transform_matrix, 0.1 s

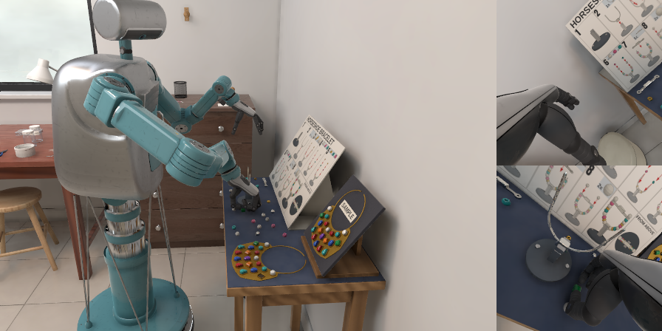R 438 -142 0, -14 2 -99, 98 -16 -14, 8, tips 18 31 107, 18 64 108, 6 44 74. L 479 279 158, 0 0 -100, -100 0 0, 96, tips 15 12 123, 21 -106 124, 4 -106 125. Base. Camera 360 -1212 581, 8 93 -36, 100 -8 2
right matrix: 0.165 0.976 -0.143 0.438 0.986 -0.164 0.021 -0.142 -0.003 -0.144 -0.990 0.000; gripper: 0.008; thumb: 0.018 0.031 0.107; index: 0.018 0.064 0.108; middle: 0.006 0.044 0.074
left matrix: 0.000 -1.000 0.002 0.479 -1.000 0.000 0.000 0.279 0.000 -0.002 -1.000 0.158; gripper: 0.096; thumb: 0.015 0.012 0.123; index: 0.021 -0.106 0.124; middle: 0.004 -0.106 0.125
base: 0.000 0.000 0.000

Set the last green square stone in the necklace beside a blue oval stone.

right matrix: 0.164 0.977 -0.139 0.437 0.986 -0.163 0.022 -0.142 -0.001 -0.140 -0.990 0.000; gripper: 0.002; thumb: 0.018 0.035 0.107; index: 0.019 0.059 0.108
